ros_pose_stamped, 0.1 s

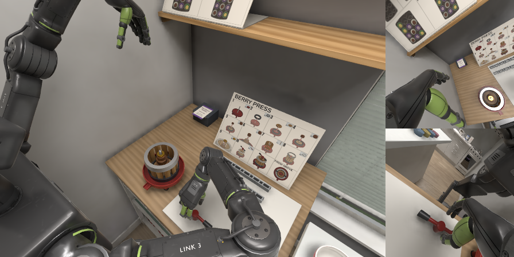R 354 -230 942, 0 0 -100, -99 11 0, 48, tips 15 15 124, 24 78 126, 6 78 126, -10 40 66, -21 39 59. L 499 92 1440, -22 -3 -97, -97 -9 22, 96, tips 15 12 123, 21 -106 124, 4 -106 125, -13 -107 122, -28 -104 102. Base. Camera 107 -417 1651, 58 43 -69, 58 -81 -2
right_pose: {position: {x: 0.3540, y: -0.2300, z: 0.9416}, orientation: {x: -0.666, y: 0.746, z: 0.001, w: 0.001}}
right_gripper: {position: 0.0478}
right_thumb: {thumb_x: 0.0149, thumb_y: 0.0152, thumb_z: 0.1244}
right_index: {index_x: 0.0237, index_y: 0.0780, index_z: 0.1256}
right_middle: {middle_x: 0.0059, middle_y: 0.0780, middle_z: 0.1255}
right_ring: {ring_x: -0.0101, ring_y: 0.0403, ring_z: 0.0658}
right_little: {little_x: -0.0213, little_y: 0.0393, little_z: 0.0593}
left_pose: {position: {x: 0.4992, y: 0.0924, z: 1.4396}, orientation: {x: 0.733, y: -0.671, z: -0.072, w: 0.087}}
left_gripper: {position: 0.0960}
left_thumb: {thumb_x: 0.0151, thumb_y: 0.0120, thumb_z: 0.1231}
left_index: {index_x: 0.0211, index_y: -0.1056, index_z: 0.1242}
left_middle: {middle_x: 0.0040, middle_y: -0.1062, middle_z: 0.1253}
left_ring: {ring_x: -0.0125, ring_y: -0.1069, ring_z: 0.1215}
left_little: {little_x: -0.0281, little_y: -0.1044, little_z: 0.1022}
base: {forward: 0.0000, left: 0.0000, turn_left: 0.000}

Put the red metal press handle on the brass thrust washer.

right_pose: {position: {x: 0.3541, y: -0.2330, z: 0.9183}, orientation: {x: -0.666, y: 0.746, z: 0.000, w: 0.000}}
right_thumb: {thumb_x: 0.0150, thumb_y: 0.0149, thumb_z: 0.1241}
right_index: {index_x: 0.0237, index_y: 0.0781, index_z: 0.1256}
right_middle: {middle_x: 0.0059, middle_y: 0.0777, middle_z: 0.1255}
right_ring: {ring_x: -0.0102, ring_y: 0.0406, ring_z: 0.0652}
right_little: {little_x: -0.0214, little_y: 0.0398, little_z: 0.0589}
left_pose: {position: {x: 0.4993, y: 0.0921, z: 1.4394}, orientation: {x: 0.733, y: -0.671, z: -0.072, w: 0.088}}
